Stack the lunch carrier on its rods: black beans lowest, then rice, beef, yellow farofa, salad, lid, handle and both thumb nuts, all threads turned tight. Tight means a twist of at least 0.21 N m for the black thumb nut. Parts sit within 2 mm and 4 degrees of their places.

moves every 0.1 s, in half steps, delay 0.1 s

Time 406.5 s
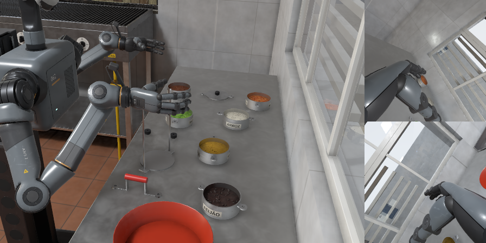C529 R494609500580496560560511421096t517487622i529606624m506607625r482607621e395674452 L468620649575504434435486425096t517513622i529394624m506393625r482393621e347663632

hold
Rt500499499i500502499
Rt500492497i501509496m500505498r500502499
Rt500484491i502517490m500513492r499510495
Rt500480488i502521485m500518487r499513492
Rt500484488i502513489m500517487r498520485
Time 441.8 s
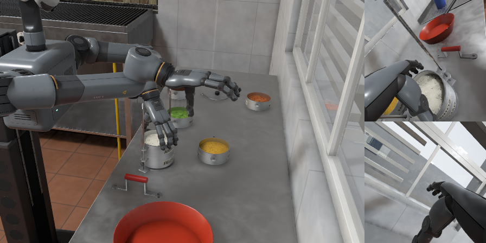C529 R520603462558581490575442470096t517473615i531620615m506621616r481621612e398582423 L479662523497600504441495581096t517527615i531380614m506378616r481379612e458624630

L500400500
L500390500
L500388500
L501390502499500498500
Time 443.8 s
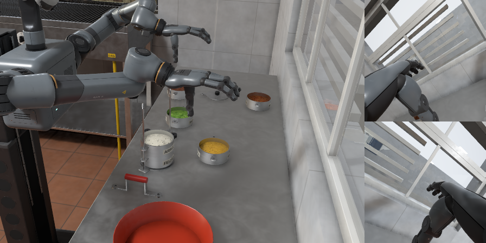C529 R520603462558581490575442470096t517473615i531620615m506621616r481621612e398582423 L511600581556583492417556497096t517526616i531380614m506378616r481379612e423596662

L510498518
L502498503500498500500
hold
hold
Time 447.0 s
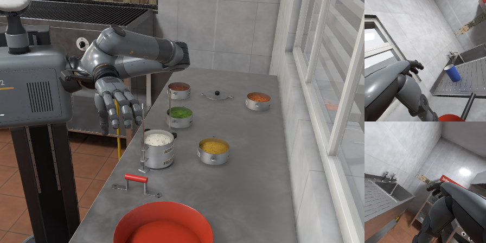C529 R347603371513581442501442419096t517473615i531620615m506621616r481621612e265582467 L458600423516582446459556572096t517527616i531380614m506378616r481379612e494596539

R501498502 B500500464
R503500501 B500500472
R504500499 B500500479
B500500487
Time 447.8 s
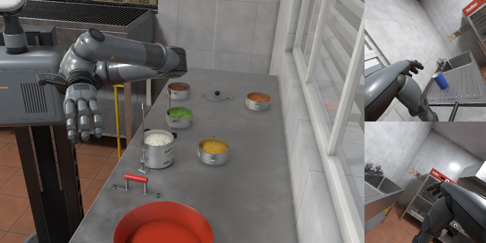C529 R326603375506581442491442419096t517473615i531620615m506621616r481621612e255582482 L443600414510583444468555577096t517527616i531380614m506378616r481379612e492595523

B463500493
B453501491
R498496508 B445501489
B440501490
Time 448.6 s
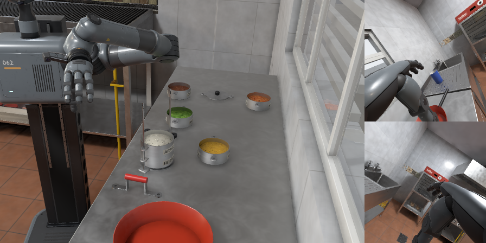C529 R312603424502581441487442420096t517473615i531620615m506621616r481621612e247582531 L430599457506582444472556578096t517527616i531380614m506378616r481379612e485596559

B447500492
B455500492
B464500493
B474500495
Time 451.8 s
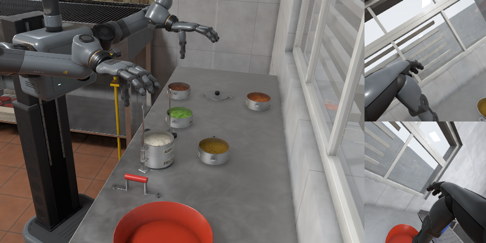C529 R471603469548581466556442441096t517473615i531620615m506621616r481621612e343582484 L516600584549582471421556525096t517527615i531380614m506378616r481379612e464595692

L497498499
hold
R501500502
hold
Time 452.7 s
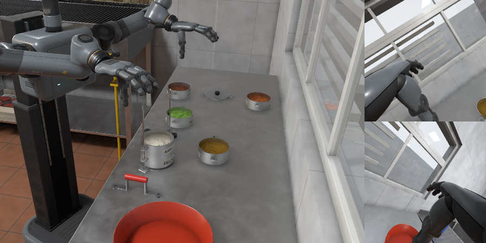C529 R470603469548581466556442441096t517473615i531620615m506621616r481621612e343582484 L515599584549582471421556525096t517527615i531380614m506378616r481379612e465596691

Le522552485
L501498497e524560479
Le525570473
L499498498501500497500e522572468
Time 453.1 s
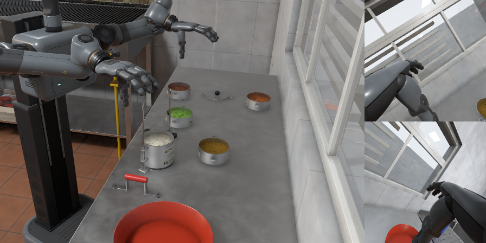C529 R470603470548581466556442441096t517473615i531620615m506621616r481621612e343582484 L516599584548583471421555525096t517527615i531380614m506378616r481379612e469608688

Le515558473
L500500500500500500500
hold
hold
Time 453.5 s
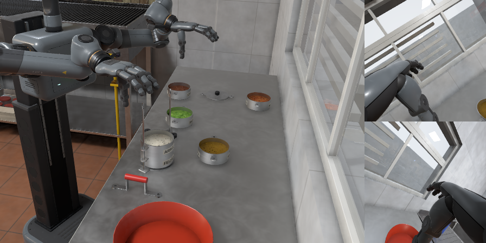C529 R470603469548581466556442441096t517473615i531620615m506621616r481621612e343582484 L516600584549582471421556525096t517527615i531380614m506378616r481379612e473619682

L498500501
hold
R496498493500502500500 L501506509501498502500i500501500m500501500r500501501
R484496480500504500500 L506516523502496503500t500495503i500504502m500503501
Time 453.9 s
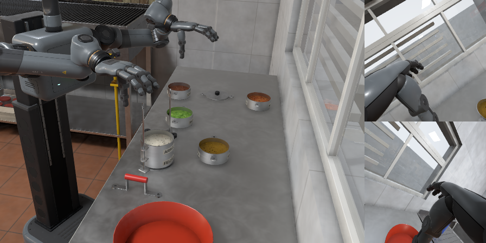C529 R470603469548581466556442441096t517473615i531620615m506621616r481621612e343582484 L515599584549582471421556525096t517527615i531380614m506378616r481379612e472619683

R468494464500508500500 L508526540504494507500t500499500i500501500m500501500
R454494449500514500500 L512536557507492510500t500494503i500503502m500503501e469510540
R448496441499516498500 L515544572508490512500t500503498i500499501m500500501e461520546
R451502442499516498500 L517554583509486513500t500503498i500498500m500499500e455522547
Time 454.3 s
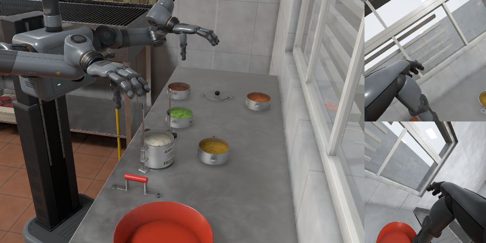C529 R464602462546581463552442437096t517473615i531620615m506621616r481621612e338582485 L518605592546586476417551523096t517524617i530382615m506381616r481380613e468620689

R459506450500514500500 L520560586510486515500e453526544
R471506464500510500500 L521562587510486515500e450532544
R484504480 L520562590508486516500e450536534
L517564593508486516500e448540530
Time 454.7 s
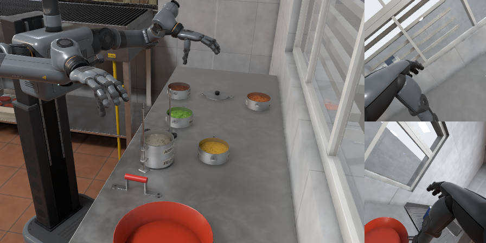C529 R454603451543580459545441433096t517473615i531620615m506621616r481621612e331584486 L522618611538591485410540518096t517526616i531380615m506380616r481380613e457627699

R499500498 L511564591508484516500e449538528
L503566590508484516500e446536524
L495566588507486517500e442536522
L487568591505488518500e437534521
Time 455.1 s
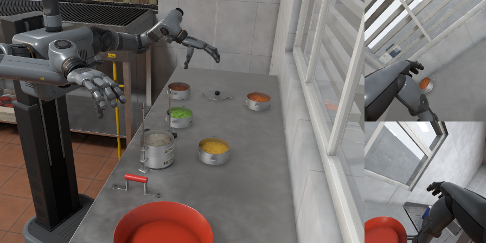C529 R454603450543580458545441433096t517473615i531620615m506621616r481621612e331584487 L524633632527596494404528509096t517526616i531380615m506380616r481380613e445636705

L472568591503488519500e429534519
L456570592502486521500e417534517
L435572593503486522500e400532517
L413570593501488523500e382530512
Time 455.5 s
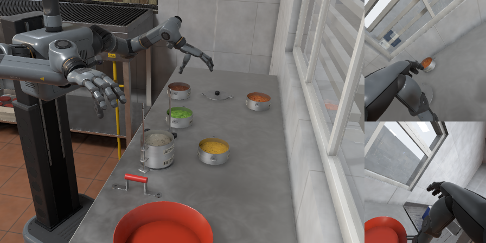C529 R454603450543580458545441433096t517473615i531620615m506621616r481621612e331584487 L517649653513599498401513500096t517526616i531380615m506380616r481380613e428644710

L418568582501490519500e387522504
L447566560500492514500e416514497
L476558533501496509500e452510494
L495546513502498506500
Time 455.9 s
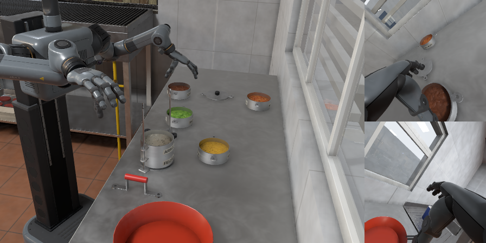C529 R453602450543580458545441433096t517473615i531620615m506621616r481621612e331584487 L501665670500600498400500492096t517526616i531380615m506380616r481380613e405649711

L501528502
hold
hold
hold
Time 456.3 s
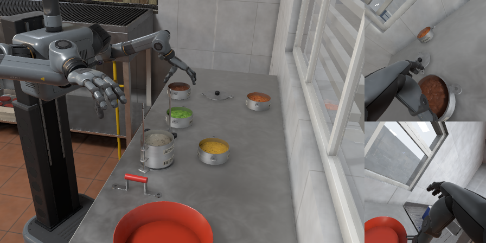C529 R454603449543580458545441433096t517473615i531620615m506621616r481621612e331584487 L500672672497600499400497492096t517526616i531380615m506380616r481380613e402650710

L500500500
L498508501
L495518503499498498500
L495526503
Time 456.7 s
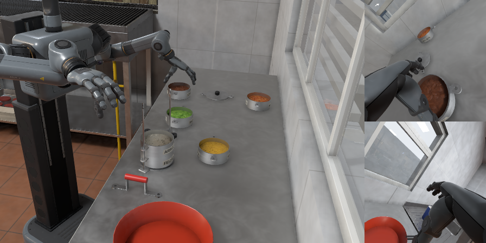C529 R454603450543580458545441433096t517473615i531620615m506621616r481621612e331584487 L500672672497600499400497492096t517526616i531380615m506380616r481380613e401650710

L497530502500498500500
L498530501
L500526500
L502516499
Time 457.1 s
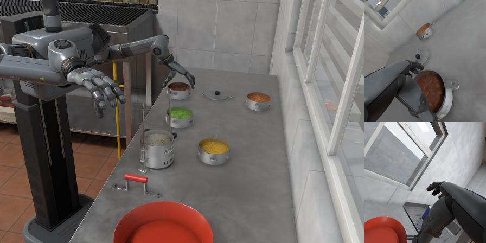C529 R454603450543580458545441433096t517473615i531620615m506621616r481621612e331584487 L500678673497600499401497490096t517526616i531380615m506380616r481380613e398651709

L500506500
hold
hold
hold
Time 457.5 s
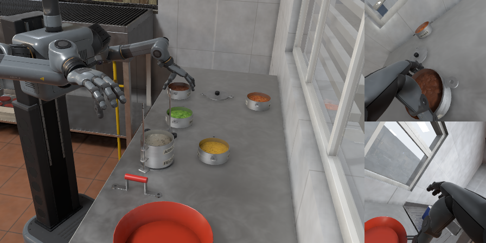C529 R454603450543580458545441433096t517473615i531620615m506621616r481621612e331584487 L500681673497600499401497490096t517526616i531380615m506380616r481380613e398652709

Lt500495501i499507504m500505503r501505503
hold
Lt500495502i499506504m500505503r500505503
Lt500495503i500499500m500504503r500504503
Li500499499m500504503r500504503
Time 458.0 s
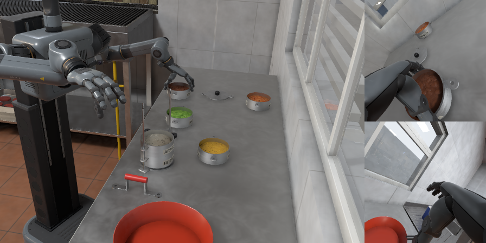C529 R454603450543580458545441433096t517473615i531620615m506621616r481621612e331584487 L500680673498600499401497490096t517521617i530385619m506384619r481385616e398652709

Lt500503499m500504503r500504503
Lt500497501i499508504m500502500r500505503
Lt500481505i499516506m500506500
Lt500465507i499522507m500510501
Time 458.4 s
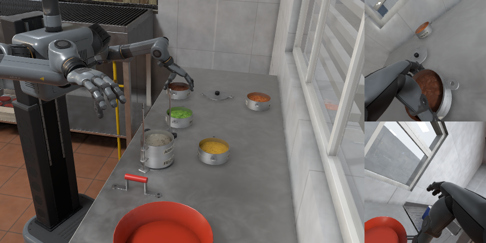C529 R454603450543580458545441433096t517473615i531620615m506621616r481621612e331584487 L500680673497600499401497490096t517521618i530386619m506386622r482390620e398652709

Lt501461507i499522506m500511502
Lt502461505i498524506m500513502r500502500
Li499524506m500514503r500508502
Li498524506
Li498524506r500507502
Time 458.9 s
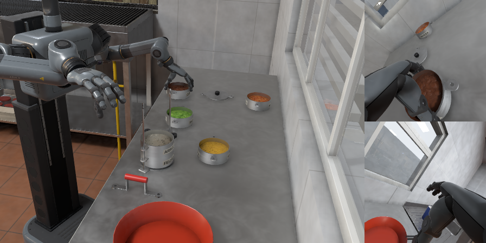C529 R454603450543580458545441433096t517473615i531620615m506621616r481621612e331584487 L499680673498600499401498490096t515516619i530389620m506387621r482392621e397652709

hold
L502494499e503504498
L502478499e510500500
L502454492i498525506m500516502r500509502e519492507
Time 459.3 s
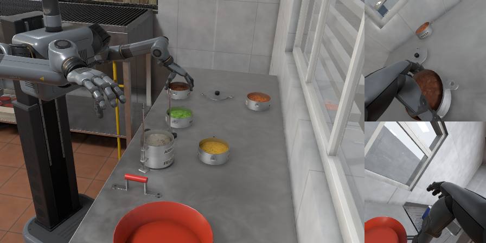C529 R454603450543580458545441433096t517473615i531620615m506621616r481621612e331584487 L500679673497600498401497490096t517515620i530388620m506386621r482391620e398652709

L501432480500502500500e534488511
L515426458500504500500
L543434428500506500500
L561442408500506500500
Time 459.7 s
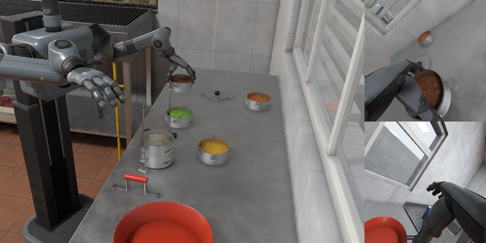C529 R453603450543580458545441433096t517473615i531620615m506621616r481621612e331584487 L502665666497600498400497492096t518515621i530388620m506385621r482391620e406650711

L559444397502506499500e635466486
L537446395502508499500t500466503i499525506m500517502e620466477
L513444397499508498500e600462473
L491444402499508498500e586458470
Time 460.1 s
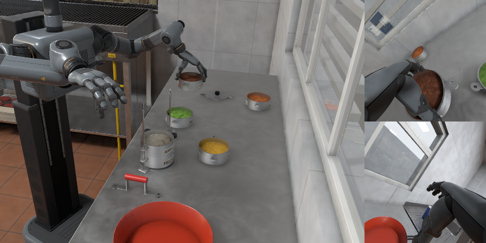C529 R454603449542580458545441433096t517473615i531620615m506621616r481621612e331584487 L513654643497600499400497497096t518515621i530388620m506385621r482391620e435642708

L480444403499508498500t499466503i499525506e580456468
L471446404499508498500i499525506r501510503e574446469
L464446408500508500500i499525506e567420471
L455446409498508501500i499525506e559400470
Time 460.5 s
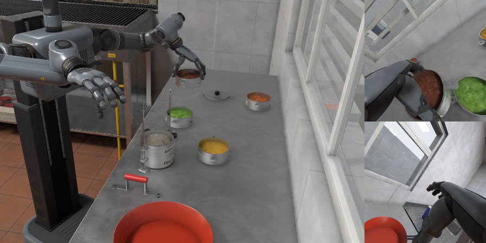C529 R454603450543580458545441433096t517473615i531620615m506621616r481621612e331584487 L508642622498600499400498503096t518515621i530388620m506385621r482391620e453631701

L448446409497508499500i499525506r501511503
L445444409497508499500t498467503i499525506r501512503
L447444408498508501500i499525506e569468417
L452446407498510501500i499524506e561452412
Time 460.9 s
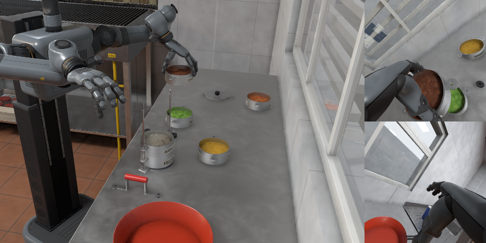C529 R454603450543580458545441433096t517473615i531620615m506621616r481621612e331584487 L496630602498600499400498509096t517515621i530388620m506385621r482391621e467616690

Re498498501 L458444405497508499500i499524506e548438414
L462442405497508499500i499524506e540434410
L470442406499508498500i499524506e530434412
L477444405499508498500i499524506e519430410
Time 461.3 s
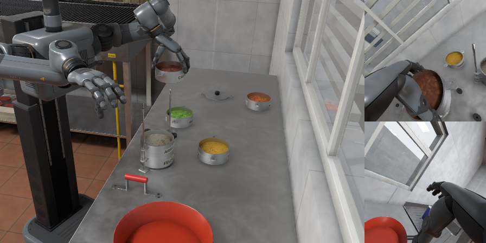C529 R454603449543580458545441433096t517473615i531620615m506621616r481621612e331584487 L487619581498600499401498515096t517515621i530388620m506385621r482391621e479603670

L483444403498508501500i499524506r501513503e508430412
L483448400498508501500t498468503i499524506e498428415
L484454398499508498500i499524506e489430416
L485464396498506497500i499524506e485446414
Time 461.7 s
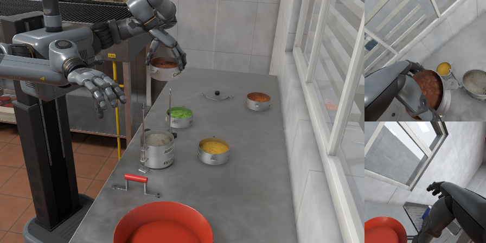C529 R454603450543580458545441433096t517473615i531620615m506621616r481621612e331584487 L483608559497600500402497520096t517515621i530388620m506385621r482391621e481588650

L486474394497506499500i499524506e485468406
L486486394i499524506
L485498396497504499500i499524506
L487516410i499524506
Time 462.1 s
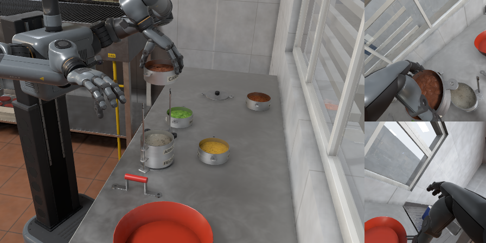C529 R454603449543580458545441433096t517473615i531620615m506621616r481621612e331584487 L480603536497600500403497524096t517515621i530388620m506385621r482391621e477579629

R498498501 L489536430i499524506m500518502
L494550456i499524506
L498552482t498469503i499524506r501514503
L502546499i499524506
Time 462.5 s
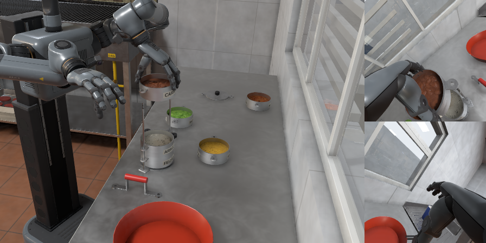C529 R453603449543580458545441432096t517473615i531620615m506621616r481621612e331584487 L478612522497600500403497524096t517515621i530388620m506385621r482391621e474581615

L499536503i499524506
L498524501i499524506
Li499524506
Li499524506
